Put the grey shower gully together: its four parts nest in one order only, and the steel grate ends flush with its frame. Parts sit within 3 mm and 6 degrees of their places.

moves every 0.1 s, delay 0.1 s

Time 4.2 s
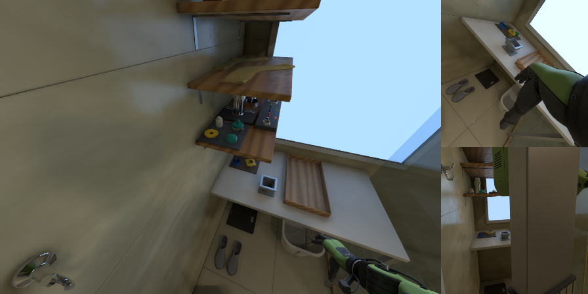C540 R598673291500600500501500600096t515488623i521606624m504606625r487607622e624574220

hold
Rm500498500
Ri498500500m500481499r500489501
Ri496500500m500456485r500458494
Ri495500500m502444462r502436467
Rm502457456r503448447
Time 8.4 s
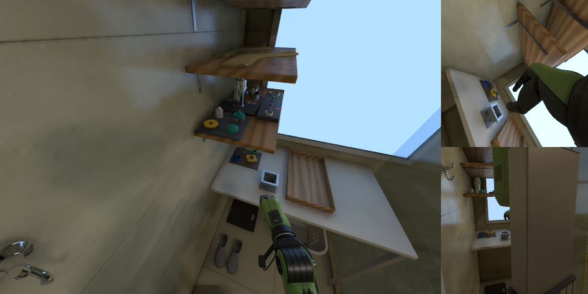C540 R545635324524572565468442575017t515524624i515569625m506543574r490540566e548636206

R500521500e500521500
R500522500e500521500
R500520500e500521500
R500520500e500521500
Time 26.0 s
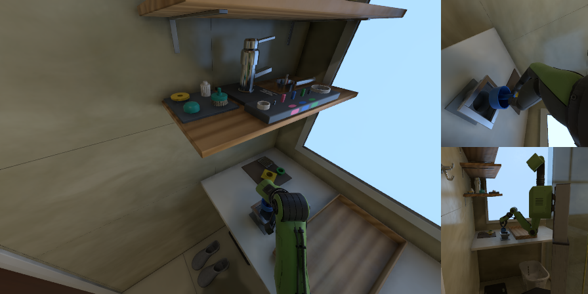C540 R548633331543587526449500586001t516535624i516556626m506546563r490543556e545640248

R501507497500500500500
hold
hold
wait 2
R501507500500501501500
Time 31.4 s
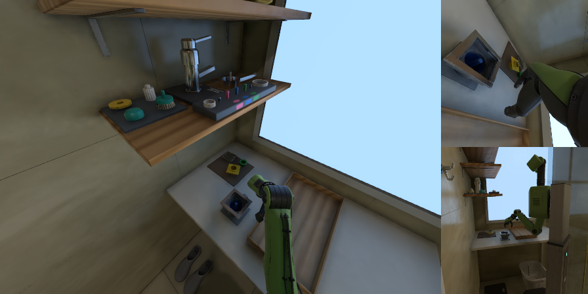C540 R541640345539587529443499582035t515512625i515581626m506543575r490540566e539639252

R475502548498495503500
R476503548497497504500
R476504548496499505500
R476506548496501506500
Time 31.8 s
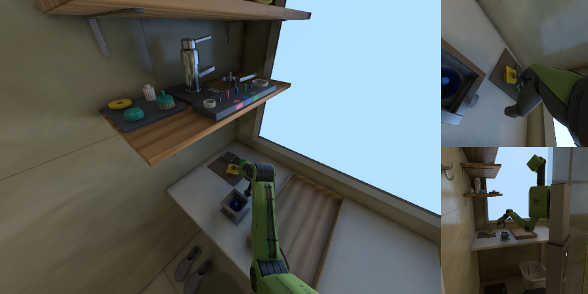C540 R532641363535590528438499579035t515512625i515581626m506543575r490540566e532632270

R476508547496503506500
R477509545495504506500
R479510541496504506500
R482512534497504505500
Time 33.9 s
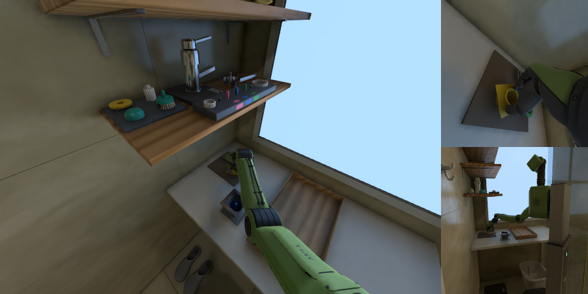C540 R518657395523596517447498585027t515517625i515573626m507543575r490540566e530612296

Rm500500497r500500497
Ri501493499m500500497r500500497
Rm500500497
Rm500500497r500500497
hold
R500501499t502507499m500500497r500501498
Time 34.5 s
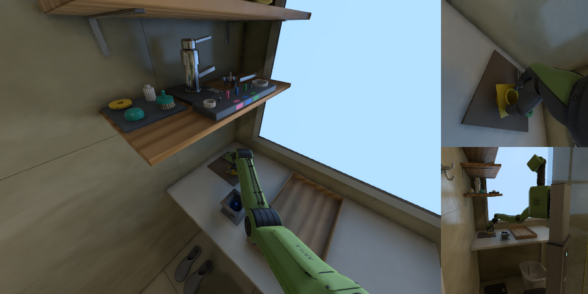C540 R518657395523596517447498585026t515517624i515572625m507544568r490540560e530612296

R501492498
R502480496
R504470488t500505500i501495500m500501500
R508467478500501500500r500500501
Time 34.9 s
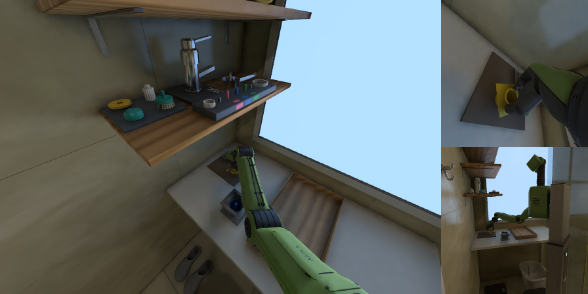C540 R519651393523596516447498585025t516518624i515572625m507544566r490541559e530613295

R513469467499502501500t499504500m500500501
R517471459499503501500m500500501
R519475454499504501500
R519478451499505501500t500506499i500494499
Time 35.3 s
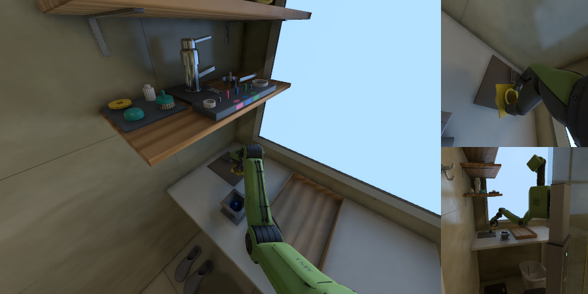C540 R524639379522596516449498586026t515517625i515572626m507544567r490541560e530620287

R520482450498506501500t500507499
R520485449498506501500t501509499i501492499m500500499r500500499
R521488449498507501500i501491498
R521491448499508501500r500501499
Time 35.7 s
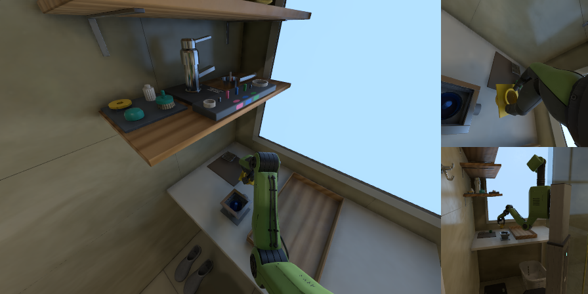C540 R531632360522597513455498590026t515518625i515572626m507544567r490541560e533629276

R521495450499509501500t500508499m500500499
R519500455499509501500
R514506467498507500500
R509510480499504500500
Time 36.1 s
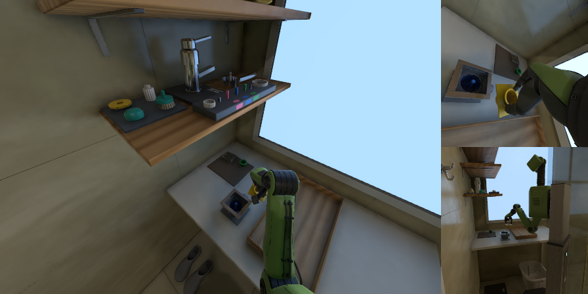C540 R540630338522597510468498595025t516517625i515571625m507544566r490542559e539635264

R504508492499502500500t500507499i501493499
Rt500506499i501495499m500500501
Rr500499501
R500500500m500500502
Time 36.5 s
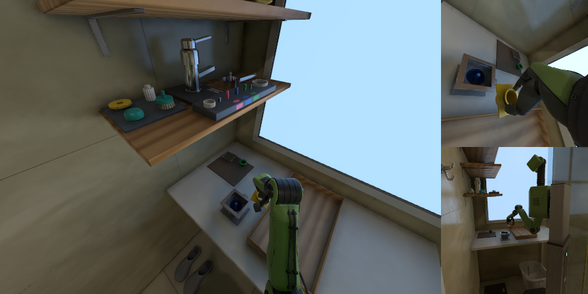C540 R541633334522597508471499596026t516517625i515571626m507544566r490542559e541637258

Rt499506499
B500500508
B500500522
B500500539
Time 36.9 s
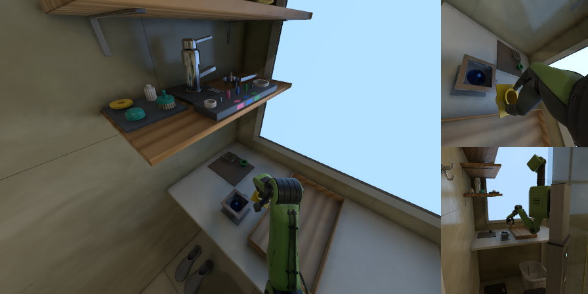C540 R541633334522597508471499596026t515517624i515572625m507544567r490541559e541637258

R499500501 B500500553
B500500564
R499500500 B500500570
R499500500 B500500573
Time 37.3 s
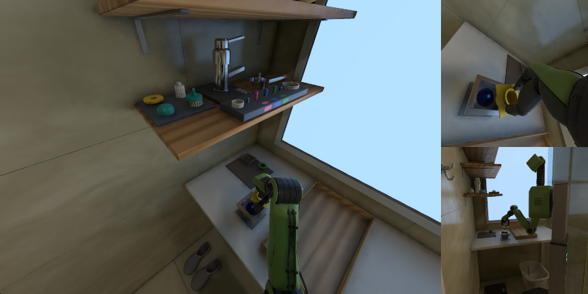C540 R541633334522597508470499596026t515517624i515572625m507544567r490541559e542637257

B500500571
B500500567
B500500558
B500500547
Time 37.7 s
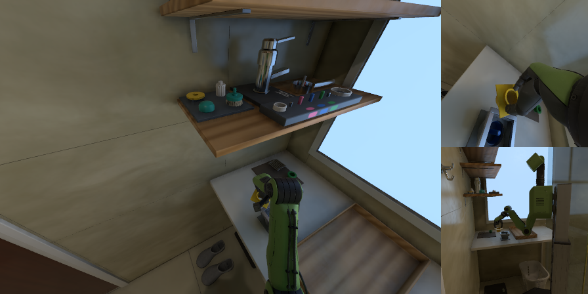C540 R541633334522597508470499596026t515517624i515572625m507544567r490541559e541637258

B500500532
Rt501506499r500500501 B500500516
R501499499
hold
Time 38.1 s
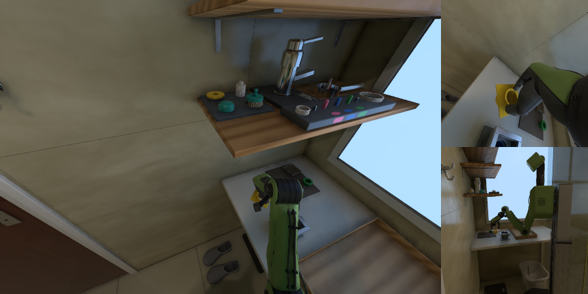C540 R541633334522597508470499596026t515517624i515572625m507544567r490541560e541637258

hold
hold
R506500496500503500500
R514500492500507500500
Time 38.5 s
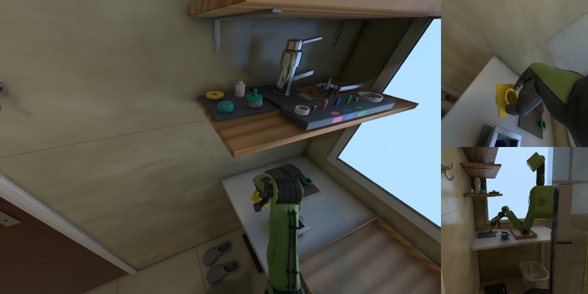C540 R541632334522597508471499596026t516517624i515572625m507544567r490541560e541637258

R521501488499512501500
R525501487499515502500
R527502486498516501500
R527502486498517501500
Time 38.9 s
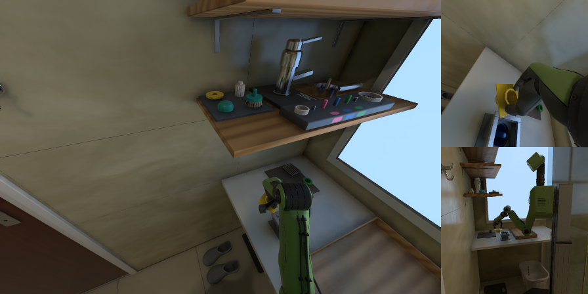C540 R550633329521598503489500599026t516517624i515572625m507544567r490541560e549638255

R526502486499517502500
R524502487499517502500
R524503487499517501500
R523503488499517501500
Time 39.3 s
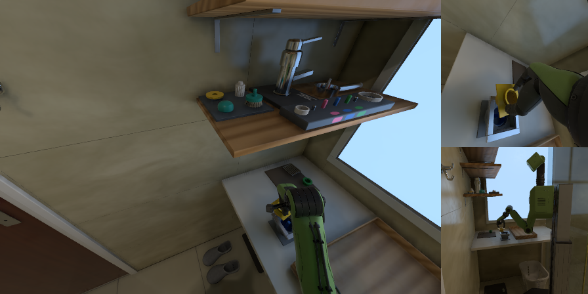C540 R561634323518598496514502599026t516517624i515572625m507544567r490541560e561637251

R521504489499515501500
R517505491500512501500
R511507494500508500500
R506508496
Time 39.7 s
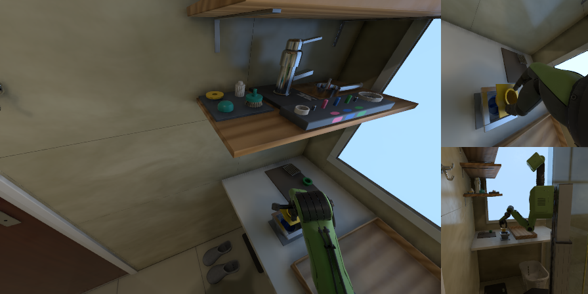C540 R568636318516598492532502595026t516517624i515572625m507544567r490541560e571635247

R503506498
R501502500500501500500
hold
R500500500500500500500
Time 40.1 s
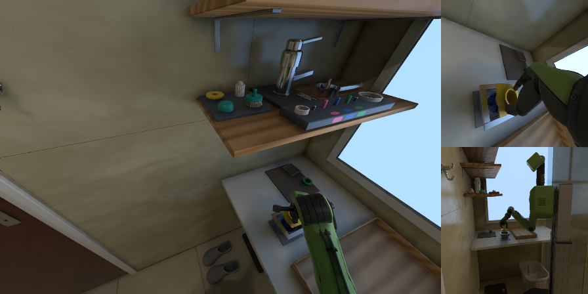C540 R570638317515598491535503594026t516517624i515572625m507544567r490541560e573635244

hold
hold
hold
R499506500500498500500
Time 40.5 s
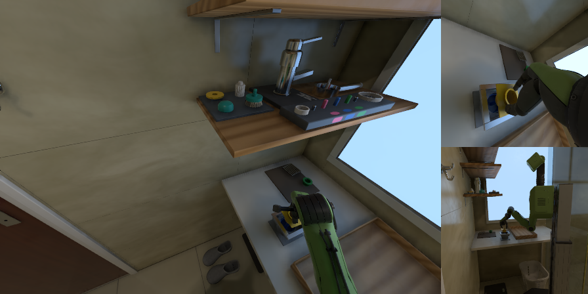C540 R570638317515598492535503594026t516517624i515572625m507544567r490541560e573635244

R498513499501496499500
R499516498501496499500
R499516498501497500500
R500515499
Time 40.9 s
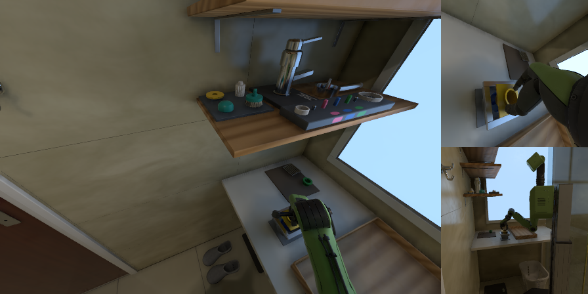C540 R570643317517598493531501595026t516517624i515572625m507544567r490541560e573635239

R500513500500500501500
R500509500
R499506501
R501504500
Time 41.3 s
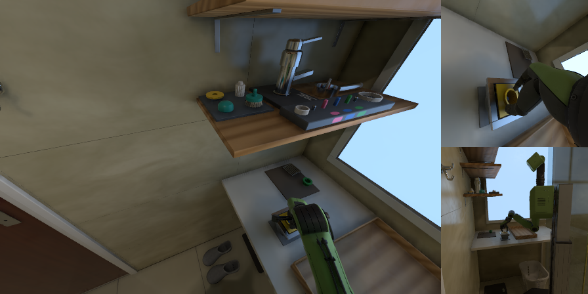C540 R570648317516599493530502595026t516517624i515572625m507544567r490541560e573636235

R502502499500501500500
R502503499
R500504500
R498504500
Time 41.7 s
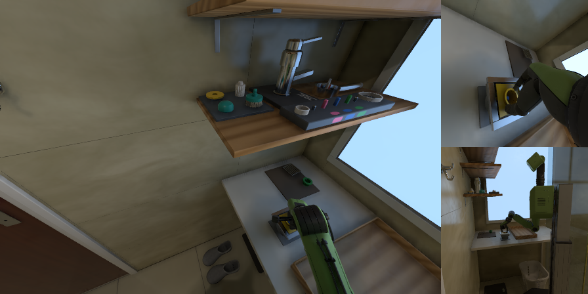C540 R570650317515599493531502595026t516518624i515572625m507544567r490541560e573636234

R497502501500499500500
hold
hold
hold
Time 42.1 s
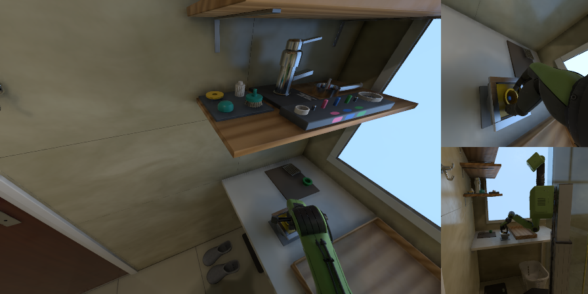C540 R570651317515599493530502595026t516518624i515572625m507544567r490541560e572636234

hold
hold
hold
R500505500500500500500
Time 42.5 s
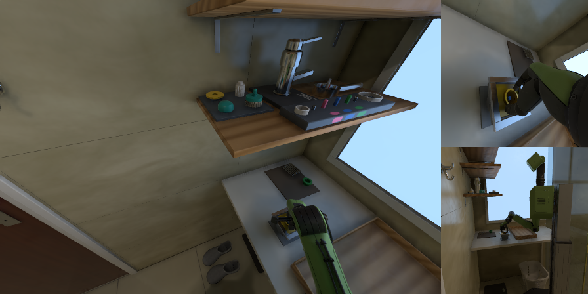C540 R570650317515599493530502595026t516518624i515572625m507544567r490541560e572636234

R500509500500500501500
R500510499
R501508499500501501500t500505500i500495500
Rt500501500i500498500
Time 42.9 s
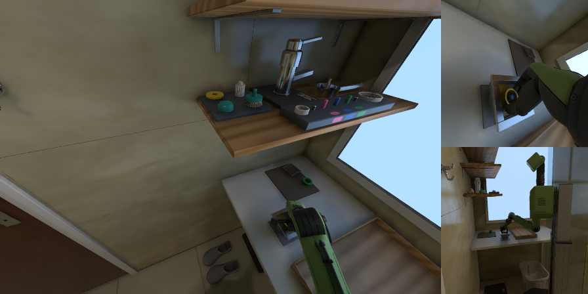C540 R570653317514599493530502595026t516518624i515572625m507544567r490541560e572636232

R500501500t500499500i500501500
Rt500498500i500502500
Rt500497500i500503500
Rt500498500
Rt500499500
Rt500501500
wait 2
R500491500500501500500
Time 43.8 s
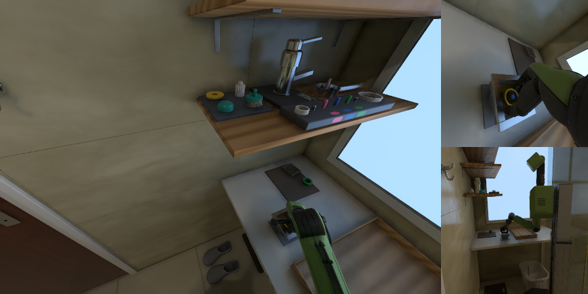C540 R570654317514599493531502595030t516515624i515575626m507544567r490541560e572636232

R500481501500503500500i501501499
R501477503500502499500i501502500m500500503r500499502
R504480506500501498500t499498500i500505500m500499504r500499504
R510485514499498495500t500494500i500508500m500499505r500499504
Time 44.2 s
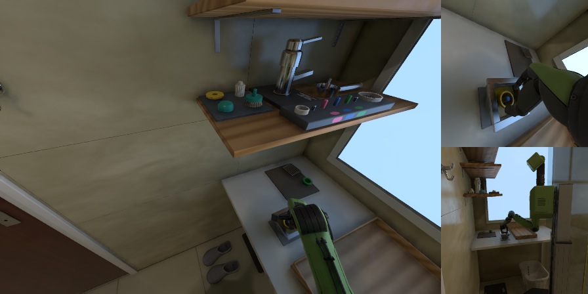C540 R570648317514599493533502594030t516516624i515576625m507544568r490541561e573636236

R518490523497495493500r500500503
R524494533497492490500m500500503r500500502
R528497538497490488500t500498500
R530499540498490489500
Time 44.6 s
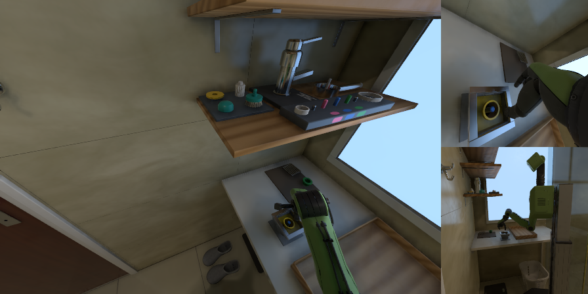C540 R577644326524597491528502596038t515510624i515584625m507543573r490540565e575634246

R531501540499492491500
R532503540500497494500
R533504540501502498500
R532505540502508502500
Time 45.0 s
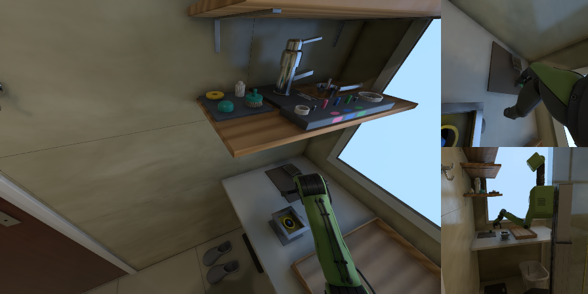C540 R590644343537592492518502598040t515509624i515584625m507543574r490540566e578629258

R532506538503512505500
R530507535503514507500
R527507532504515508500
R525508529505515509500
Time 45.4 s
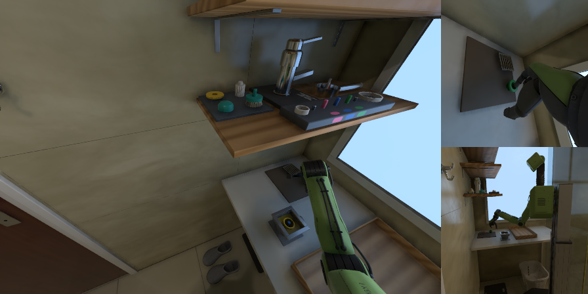C540 R602646357532594489530501595040t515509624i515584625m507543574r490540566e579622272

R524509527506515508500
R522511524505513507500
R518512520505510506500
R511513513504506504500
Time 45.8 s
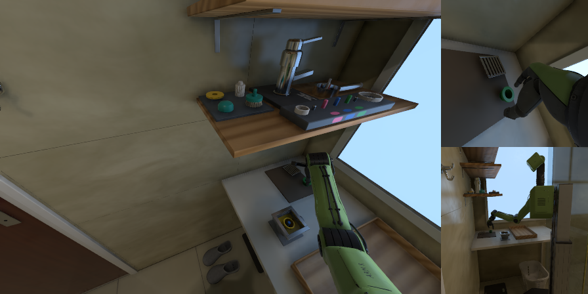C540 R613650371516598489551501586040t515509624i515584625m507543574r490540566e579613283

R505512505502503502500
R502507501501501501500
hold
hold
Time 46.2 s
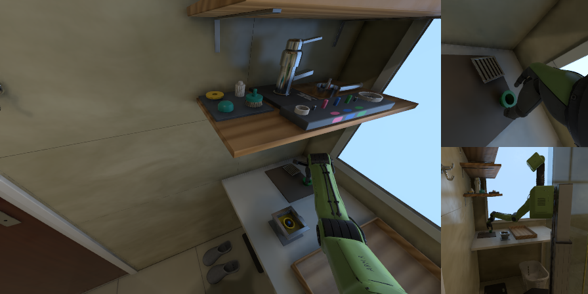C540 R616655374512599492556500583040t515509624i515584625m507543574r490540566e579610286

hold
hold
R502504499
R504508498500501500500
R505511498
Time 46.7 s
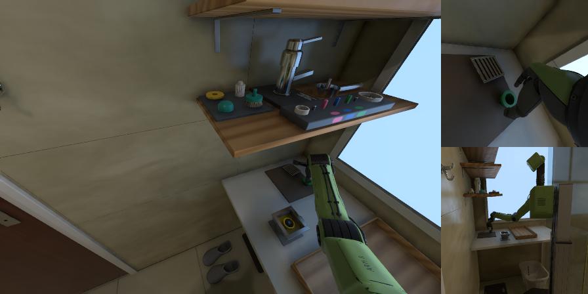C540 R616656374512599492556500583040t515509624i515584625m507543574r490540566e579610286

R504510499t500505500i500495500
R502509499t500512500i500488500
R500508500500499500500t500505500i500495500m500500499
R499506500i500498500m499500500
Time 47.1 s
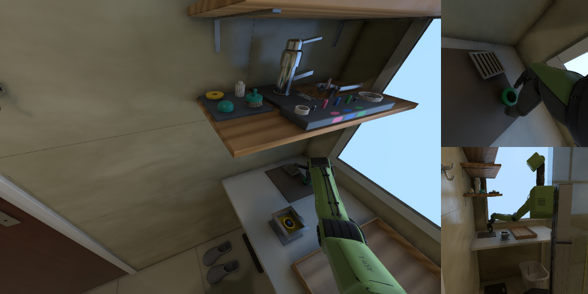C540 R618660374511599492556500583033t515514624i515579625m507543574r490540566e579610286

Rt500499500i500499500
Rt500505499i500493499m500500499r500500499
Rt500509499i501489499m500500497r500500497
Rt500501500i500499500m500500501r500500501
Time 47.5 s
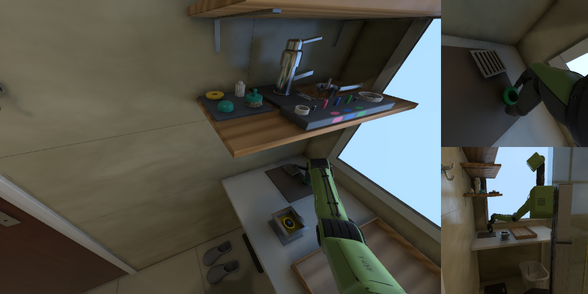C540 R618661374512599492556500583029t515516624i515576625m506543574r490540566e578611286

Rt500504500i500497500m500500501r500500501
Rt500509499i500492499m500500498r500501498
Ri501491499r500500497
Rt500510499i501490499r500500497
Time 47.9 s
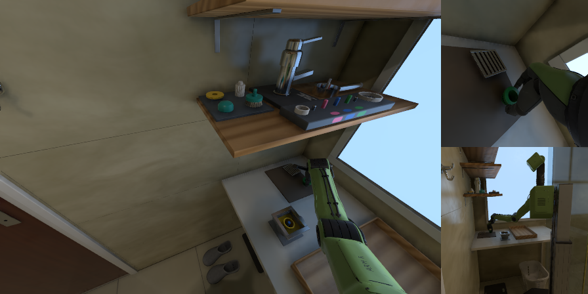C540 R618661374512599492556500583027t515517624i515575625m506543572r490541564e578611286

Rm500500497r500500497
R500498500t501510499m500500497
R499492499500501500500i501490498m500500497r500500497
R498485498m500500497r500501497
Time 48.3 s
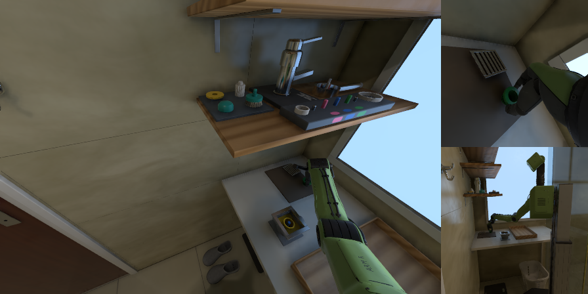C540 R618661374512599492556500583026t515518624i515574626m506543568r490541560e578611286

R494482493500501499500
R489483486500501499500m500500497r500501498
R481483478499500499500
R475483471498499499500m500501498r500501498
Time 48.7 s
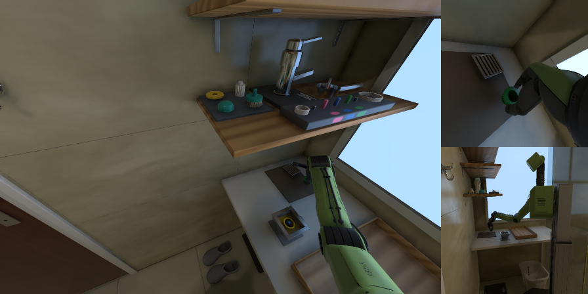C540 R614654370513599492557499582027t515517625i515574625m506543565r490542557e579613282

R470484466498497498500
R467485463498495498500
R466486462497493497500
R466487462497492497500
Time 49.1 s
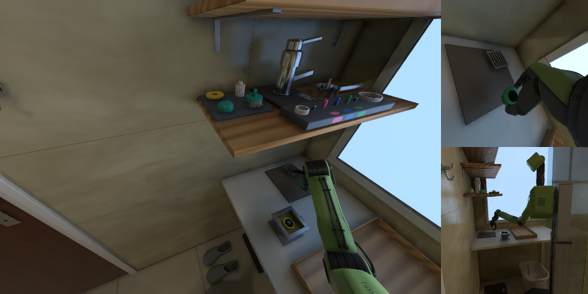C540 R602647355517598490553499585027t515517625i515574625m506544563r490543556e580622270

R465489462497490497500
R464490462497488497500
R464492461497487497500
R465493461498486497500
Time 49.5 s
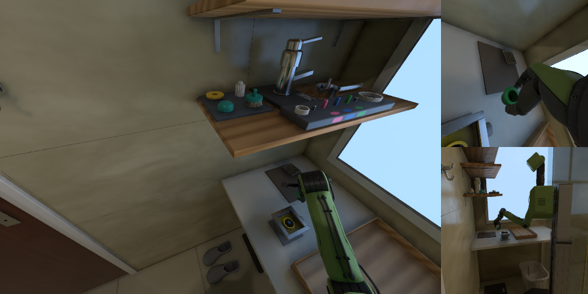C540 R588642339523597491539500592027t515517625i515574625m506544563r490543556e579628258

R464495461498484497500
R465497462498484498500
R470501467498485498500
R476504474499487499500
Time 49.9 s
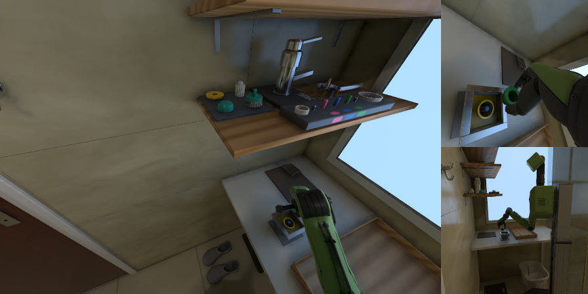C540 R574640323529596495518500598027t515517625i515574625m506544563r490543556e575634245

R485508484499491499500
R492510493500495500500
R497508498
hold
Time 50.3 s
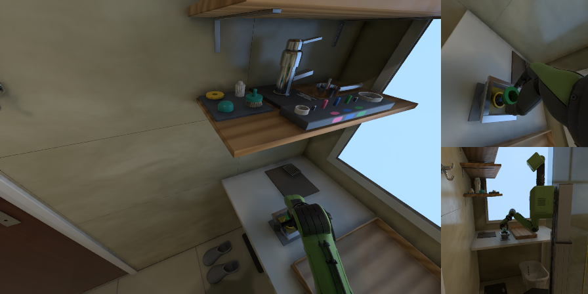C540 R569643317531595498506500600027t515517625i515574625m506544563r490543556e572636236

hold
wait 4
R500505500
R501510500
R501511500500499500500
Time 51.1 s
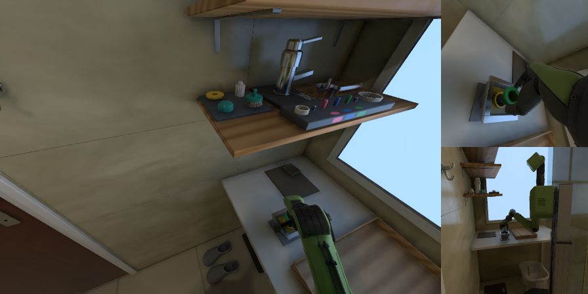C540 R569644317530595498506501600027t515517625i515574625m506544563r490543556e571636235

R500509500
R500507500500499500500
R500505500500499500500
R499503500
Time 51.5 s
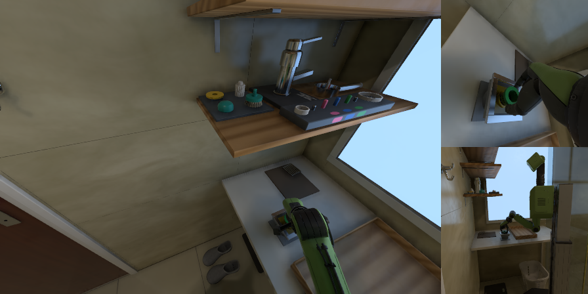C540 R569648317530595498505501600027t515517625i515574625m506544563r490543556e571636232

R498502500500499500500
R498502500
R499503500
R501503500501505503500
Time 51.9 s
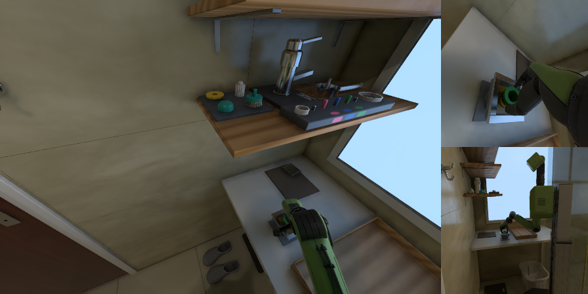C540 R569649317530595498504501600027t515517625i515574625m506544563r490543556e571636231

R502503500501511506500
R502502501500509505500
R501500501
hold
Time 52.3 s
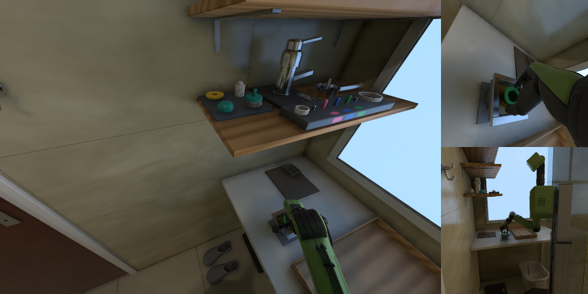C540 R569650317525597496513500599027t515517625i515574625m506544563r490543556e571636232

hold
hold
R501501500501502501500
R501502500501504502500
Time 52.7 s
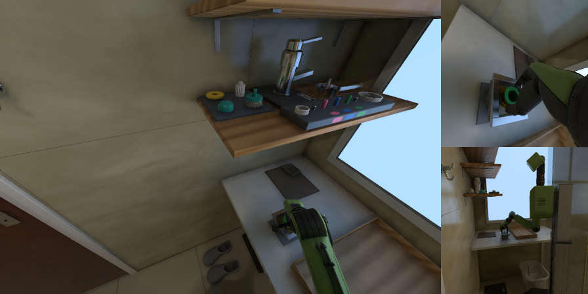C540 R569650317524597496514501599027t515517625i515574625m506544563r490543556e571636232

R501503500500506503500
R501502500500506503500
R501502500501506503500
R502502500501506503500
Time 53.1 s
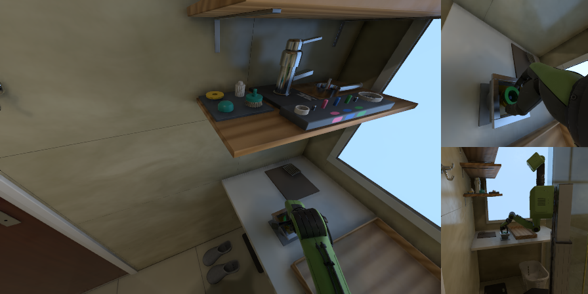C540 R569651317521598495520501598027t515517625i515574625m506544563r490543556e572636232

R502502500501505503500
R501502500501505503500
R501502499501505503500
R501502499501504502500
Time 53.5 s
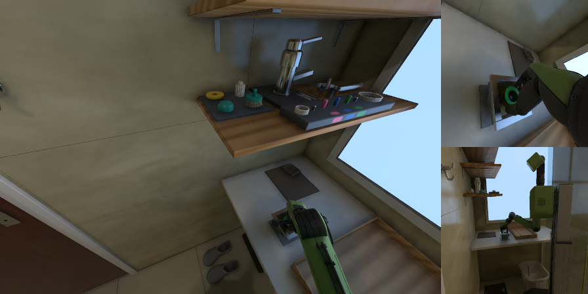C540 R570652317515599495529500596027t515517625i515574625m506544563r490543556e573636231

R501504500500502502500
R500506500500501501500t500508499i501493499m500501499
Rt500503500i500498500m500500499
R500501500t500499500i500501500m500499500
